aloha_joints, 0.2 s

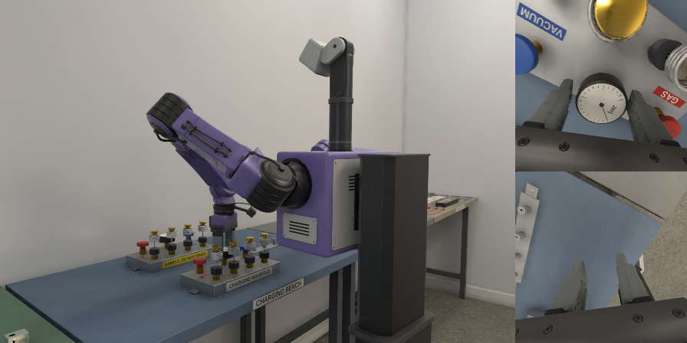R joints 135 88 58 128 57 123 45, 378 -344 181, 0 0 -100, -73 -68 0, 38. L joints 135 33 39 128 -54 -61 115, 382 139 75, 1 0 -100, -45 89 0, 70. Torso joints 751. Base. Camera -563 855 405, 74 -67 -6, -67 -74 0
[2.353, 0.569, 0.680, 2.231, -0.934, -1.065, 1.999, 0.74, 2.358, 1.528, 1.009, 2.226, 0.990, 2.150, 0.779, 0.41, 0.751, 0.000, 0.000, 0.000]

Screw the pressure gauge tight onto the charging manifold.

[2.352, 0.567, 0.681, 2.229, -0.933, -1.066, 2.000, 0.54, 2.358, 1.529, 1.009, 2.225, 0.990, 2.149, 0.777, 0.41, 0.751, 0.000, 0.000, 0.000]
